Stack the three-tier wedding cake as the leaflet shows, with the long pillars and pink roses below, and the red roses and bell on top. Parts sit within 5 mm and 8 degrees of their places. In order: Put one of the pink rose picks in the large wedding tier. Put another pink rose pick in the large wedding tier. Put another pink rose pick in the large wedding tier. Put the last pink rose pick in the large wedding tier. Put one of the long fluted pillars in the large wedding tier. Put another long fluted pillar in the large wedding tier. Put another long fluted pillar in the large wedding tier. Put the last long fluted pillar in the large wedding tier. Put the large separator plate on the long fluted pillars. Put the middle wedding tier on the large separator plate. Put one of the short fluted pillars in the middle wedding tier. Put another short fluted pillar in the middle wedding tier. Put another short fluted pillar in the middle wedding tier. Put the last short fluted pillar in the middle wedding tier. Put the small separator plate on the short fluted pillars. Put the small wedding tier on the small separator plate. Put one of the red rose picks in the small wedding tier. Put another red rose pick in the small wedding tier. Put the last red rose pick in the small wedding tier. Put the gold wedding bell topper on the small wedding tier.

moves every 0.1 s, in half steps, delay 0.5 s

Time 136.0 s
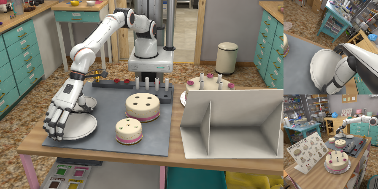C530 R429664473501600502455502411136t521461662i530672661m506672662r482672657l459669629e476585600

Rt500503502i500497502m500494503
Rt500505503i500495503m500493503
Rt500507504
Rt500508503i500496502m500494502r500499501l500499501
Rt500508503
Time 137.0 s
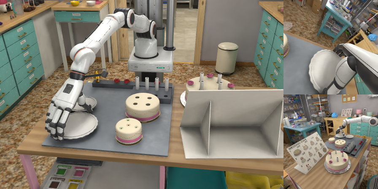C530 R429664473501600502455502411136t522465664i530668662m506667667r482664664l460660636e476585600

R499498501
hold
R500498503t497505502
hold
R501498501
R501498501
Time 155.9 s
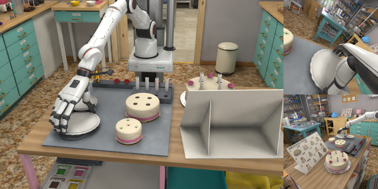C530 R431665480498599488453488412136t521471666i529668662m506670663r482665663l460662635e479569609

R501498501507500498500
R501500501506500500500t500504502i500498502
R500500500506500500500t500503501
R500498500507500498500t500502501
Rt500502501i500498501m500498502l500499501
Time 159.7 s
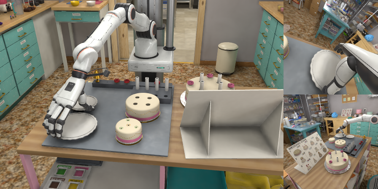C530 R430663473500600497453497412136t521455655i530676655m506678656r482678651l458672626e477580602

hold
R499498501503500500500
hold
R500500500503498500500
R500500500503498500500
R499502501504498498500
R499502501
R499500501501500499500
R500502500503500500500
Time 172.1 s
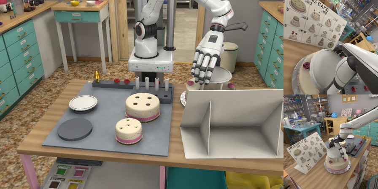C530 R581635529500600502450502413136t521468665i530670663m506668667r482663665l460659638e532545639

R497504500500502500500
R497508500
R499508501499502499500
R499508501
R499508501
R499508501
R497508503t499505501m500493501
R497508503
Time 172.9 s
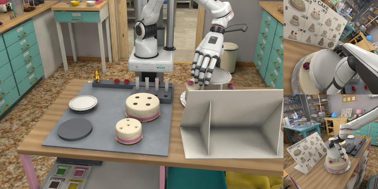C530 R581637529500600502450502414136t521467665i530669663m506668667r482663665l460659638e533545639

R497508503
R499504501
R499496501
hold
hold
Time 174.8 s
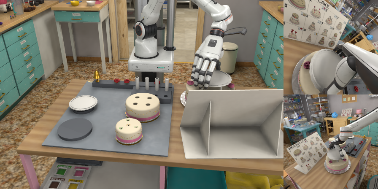C530 R581640529501600502449502414136t523465663i530672661m506671665r482665663l461658638e533546638

Rt499500499
hold
hold
R499490501
R499482501
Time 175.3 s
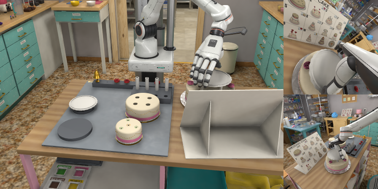C530 R581640529501600502449502414136t522453654i530680653m506680654r483679651l459670627e533546638

R497468503
R496456502
R490440499
R479432497500498500500t500503502i500497503m500497503r500496503l502495505
R460444490500494500500t500506508i500492508m500492508r500491509l502490510
R441470484499490501500t500513510i500488511m500488511r500487511l502494506
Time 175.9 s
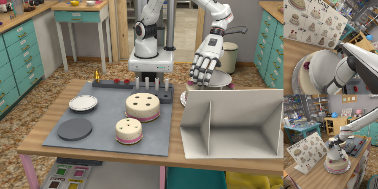C530 R581638529501600502449502414136t521453653i530679653m506680654r483681649l458672625e533546638

R421500479499488501500t500511509i500488511m500488511r500488511l500495505
R410518477500488500500t500510506i500494504m500495504r500494505
R405524476499488499500i500495504m500495504r500496503
R405526476497488500500t500500502i500498501m500499500
R403526476496488502500t500492495i500497502m500498501
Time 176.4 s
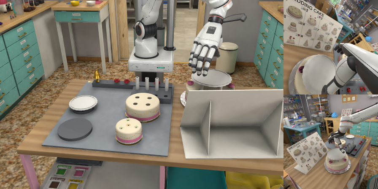C530 R577624527501600501451502413136t521456656i530676657m506677657r483677653l460666632e529543642

R405526476496488502500t500493496i500499501m500498501
R405528476497488500500t500500498
R403528476497488500500
R403528476494488500500t500505503
R405528476494488500500i500499500
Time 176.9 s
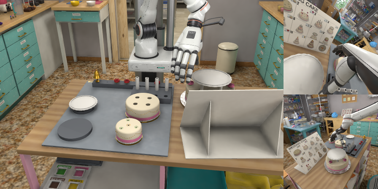C530 R553628520500600501462501407136t521470667i530664667m506665668r483665663l460661636e519540644

R404528475497488500500t500504502i500497501m500499501
R404526475497488500500t500502501i500499500m500501500
R410524477496488502500i500501500
R420524481496490502500i500502499
R440516486497494500500
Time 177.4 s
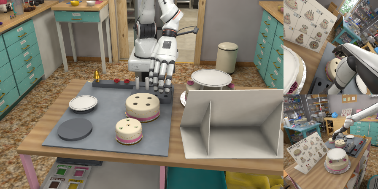C530 R527636513500600499475499403136t521467665i530663668m506663669r483664664l460660636e512539643

R461510492497496500500
R481502497
hold
hold
hold
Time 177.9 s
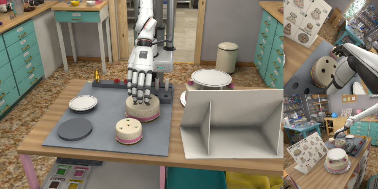C530 R503644506500600497487497401136t521470667i530662668m506664669r483664664l460660636e505542637

hold
hold
hold
R501498501
hold
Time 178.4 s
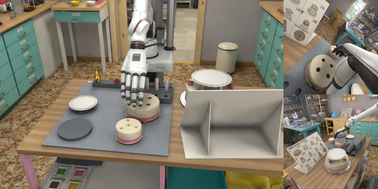C530 R498645504500600496489496401136t521470667i530663668m506664669r483664664l460660636e503542635

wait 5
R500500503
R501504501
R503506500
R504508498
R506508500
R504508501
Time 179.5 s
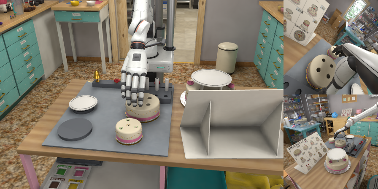C530 R498645504499600496489496401136t521470667i530663668m506664669r483664664l460660636e503542635

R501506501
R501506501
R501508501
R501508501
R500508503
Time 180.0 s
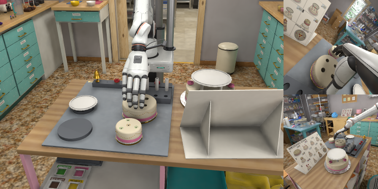C530 R499648504499600496489496401136t521470667i530663668m506664669r483664664l460660636e503543634

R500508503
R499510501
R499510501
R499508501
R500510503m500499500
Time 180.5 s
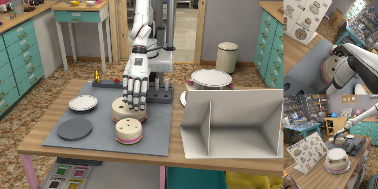C530 R500650503499600496489496401136t521470667i530663668m506664669r483664664l460660636e503544633

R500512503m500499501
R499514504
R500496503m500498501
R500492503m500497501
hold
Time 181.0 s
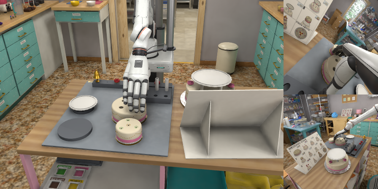C530 R500653503499600496489496401136t521470667i530663668m506664669r483664664l460660636e503544632

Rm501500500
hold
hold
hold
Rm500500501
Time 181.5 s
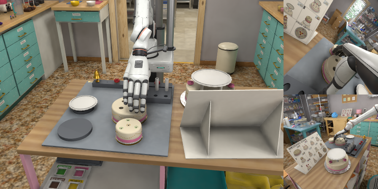C530 R500653503499600496489496401136t521470667i530663668m505663669r483664664l460660636e503544632

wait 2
R500486503m499500500
R497474503
R494466500500502500500
R492470500501508499500
R486480495500514500500
R477490493500522500500
R471498493501528501500
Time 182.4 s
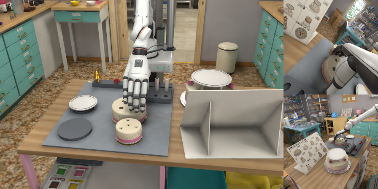C530 R500651503499600496488496401136t521471667i530663668m506663670r483664664l460660636e503544632

R467496492501530501500
R466496490500532503500
R463498490500532503500
R466496490499532501500
R470496491499528501500
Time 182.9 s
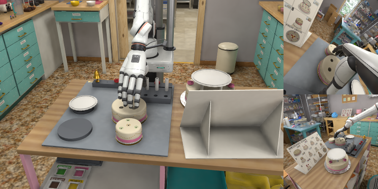C530 R496646502500600497475497403136t521471667i530663668m505663670r483664664l460660636e503543633

R477498495500520503500
R484498496500512503500
R493498499500506503500
hold
hold
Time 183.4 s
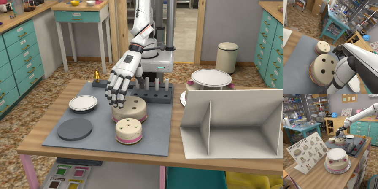C530 R487646499499600497447497415136t521471667i530663668m505663670r483664664l460660636e504546629

hold
hold
hold
hold
R499500501
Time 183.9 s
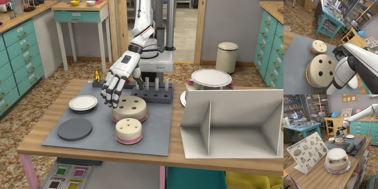C530 R484646498498600497440497420136t521471667i530663668m505663670r483664664l460660636e504547627

R500504500
R501506499
R503506497
R501506496
R503508497
R503508497
R501508499
R500508500
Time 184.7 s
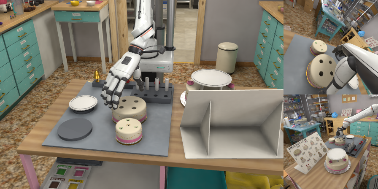C530 R484647498497600498440497420136t521471667i530663668m505663670r483664664l460660636e504548626

R500508503
R500508503
R499508501
R499508501
R499508501
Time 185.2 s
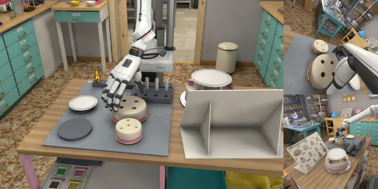C530 R485649496497600498440497420136t521471667i530663668m505663670r483664664l460660636e504549624

R500508503
R500508503
R500508503
R499508501
R499508501
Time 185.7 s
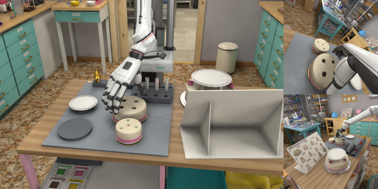C530 R485652496497600498441497420136t521471667i530663668m505663670r483664664l460660636e504550623

R499508501
R500506503
hold
hold
hold
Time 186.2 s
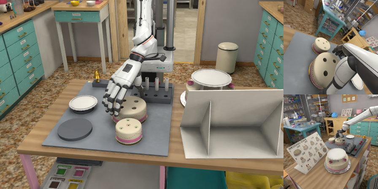C530 R485655496497600498441496420136t521471667i530663668m505663670r483664664l460660636e504550622

Rt500504503i500495504m501494504r500495504l500495504
hold
Ri500494504m500494504r500495504l500495504
Ri500493504m500494503r500494504l500495503
Rt501501501i500493504m500494503r500494503l500495503
Rt500501501i500499501m500494503r500493503l500496503
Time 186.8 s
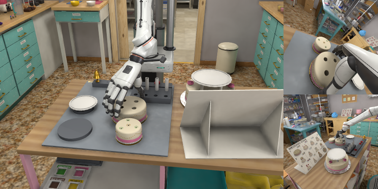C530 R485656496497600498440496420136t521471667i530663668m505663670r483664664l460660636e504551622

Rt500505503m500495503r500494503l500495503
Rt500506503i500500499m500499500r499495502l500495503
Rt500506503m500500499r499496501l500496503
Ri500497501m500498500r500496500
R499498501t500508502i500493503m500495502l500498501
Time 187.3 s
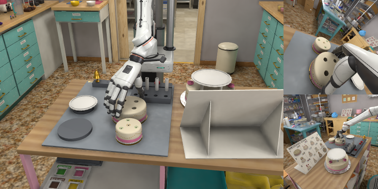C530 R485656496497600497440496420136t521475670i530656674m506653676r483655670l460651643e504551622

Rt501516503i499489504m500493502
Rt501522504i499486504m500491501
Rm500492501
hold
hold
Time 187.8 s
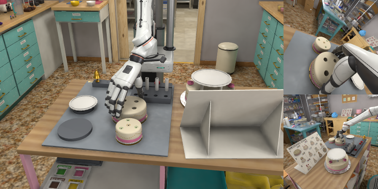C530 R485656497498600498441497420136t521479673i530656673m506653676r482647673l460646647e504551622

hold
R500498503499500499500
Rt500522506i500482506m500486501r500495500l501496502
Rr500492500l501494503
hold
hold
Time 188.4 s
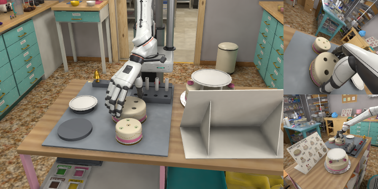C530 R485656496497600497441496420136t522488675i530651675m506649677r482646673l460644647e504551622

R497502503t500522504r500496501l500499501
R497502503500500500500
hold
R499502501
hold
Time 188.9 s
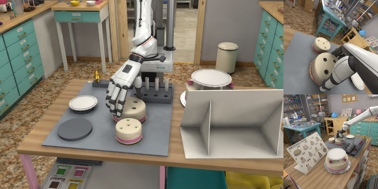C530 R485655496498600497440496420136t522489677i530648677m505645678r482640672l461639650e504550622

R500500503
hold
hold
hold
hold
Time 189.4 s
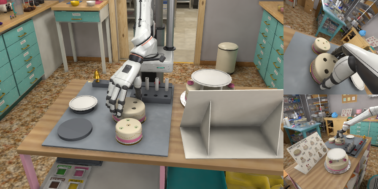C530 R484655496498600496440496420128t522494678i530645678m505642678r482637673l461638651e504550622

hold
hold
R499500504500498500500
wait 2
R499498501499500499500
Rt499514502i500489502m500493500r500499500l500499500
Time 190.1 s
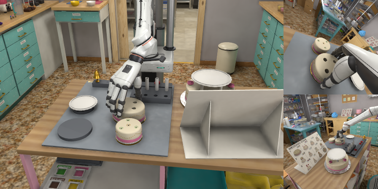C530 R484656496498600496440495420124t522497678i530643678m506641678r482636673l461638651e504550622

hold
hold
hold
R500498503500500500500t500516502i500489502r500499500
hold
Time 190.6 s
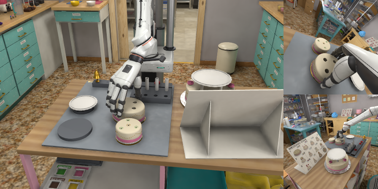C530 R484656496498600495441494419123t522498679i530643679m506640678r482636673l461638651e504550623

hold
hold
hold
Rt500515502i500489502m500493500r500499500l500500501
hold
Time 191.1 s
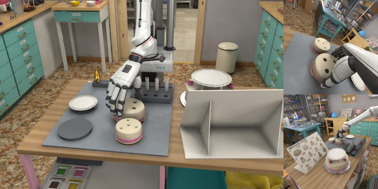C530 R484656496498600495441495420119t522500679i530641679m506640678r483635673l461637651e504550623

hold
hold
hold
R499496501
R499494501
R500492503
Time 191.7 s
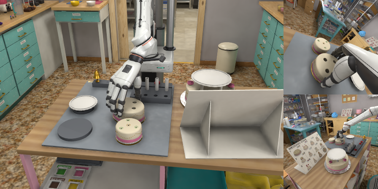C530 R484656496498600495441495420118t522500679i530640679m506639678r483634673l461637651e504550623

R500490503
R499486501t500513501r500499500
R499484501
R499484501
R499486501
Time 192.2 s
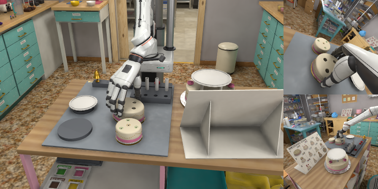C530 R484656496498600495441495419117t522501679i530640679m506638678r483634673l461637651e504550623

hold
R500486500
R500488503
R500490503
hold
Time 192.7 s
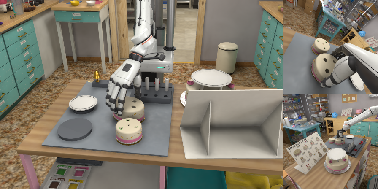C530 R484654496498600495441495419116t522501679i530639679m506637678r483633673l461637651e504549624

hold
R500482503
R500468503
R503450503
R507438504
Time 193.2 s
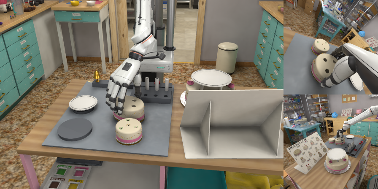C530 R484653496498600495441495419116t522501679i530638679m506637678r483633673l461637651e504549624

R519424509
R533414514
R552416520
R568426524501502501500
R582440529
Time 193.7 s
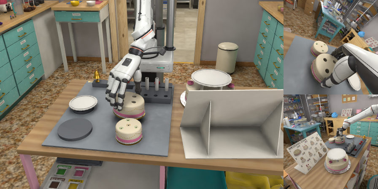C530 R485647496498600495441495420116t522501679i530638679m506637678r483633673l461637651e504548626

R592452533
R598460535503502500500
R599464537
R599468537
R599470537504500498500
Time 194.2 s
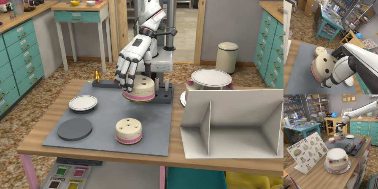C530 R498627501497600494440494420115t522501679i530638679m506637678r483633673l461637651e508543634

R599476537
R602480536i499492501r500499500l500499501
R601486538501502499500
R599492537
R602498536504500498500
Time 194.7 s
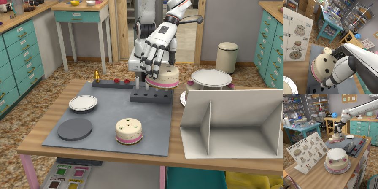C530 R525618510497600495439494421115t522501679i530638679m506637678r483633673l461637651e515540641

R601500538504500498500
R594504534
R585508532501502499500
R571508527
R556506522
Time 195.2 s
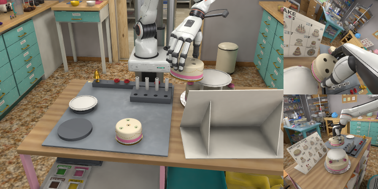C530 R553615520497600495438494422115t522501679i529638679m506637678r483633673l461634652e522541643

R537502515
R525500512
hold
R502496504
hold
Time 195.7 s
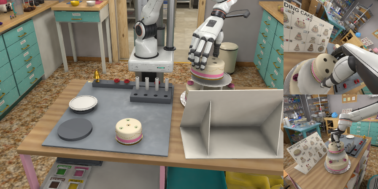C530 R577618528497600496437495423115t522501679i529638679m506637678r483633673l461634652e532544641

hold
R497492503
hold
R494492503
R494492503
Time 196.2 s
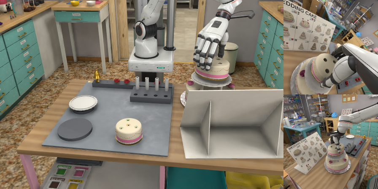C530 R582619529498600497437496423115t522501679i529638679m506637678r483633673l461634652e535546640

hold
hold
hold
hold
hold
hold
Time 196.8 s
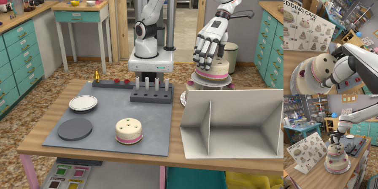C530 R581619530498600497437496423115t522501679i529638679m506637678r483633673l461634652e534545640

R497494503
R500498503
R500502503
R500504503
R497502503
R497502503
R497502503
R499502501
R497502503
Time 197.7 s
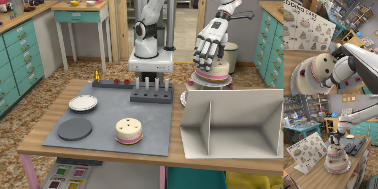C530 R581621530498600497437496423115t522501679i529638679m506637678r483633673l461634652e534545640

R497502503
R499502504
R499506504
R497492503
hold
